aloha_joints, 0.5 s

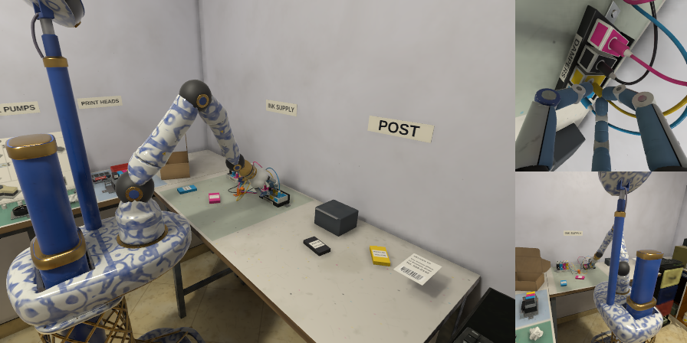R joints 20 32 25 124 22 -26 -29, 628 8 73, 77 0 -64, 64 0 77, 12, tips 0 -21 146, 8 6 144, -8 6 145. Torso joints 523. Base. Camera -145 -893 602, 57 74 -36, 79 -61 0
[0.351, 0.560, 0.436, 2.157, 0.390, -0.449, -0.512, 0.08, 0.000, -0.021, 0.146, 0.008, 0.006, 0.144, -0.008, 0.006, 0.145, 0.523, 0.000, 0.000, 0.000]

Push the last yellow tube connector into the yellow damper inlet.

[-0.178, 0.521, -0.195, 1.958, 0.764, 0.110, -0.696, 0.00, 0.000, -0.021, 0.146, -0.002, 0.004, 0.140, 0.002, 0.004, 0.140, 0.522, 0.000, 0.000, 0.000]
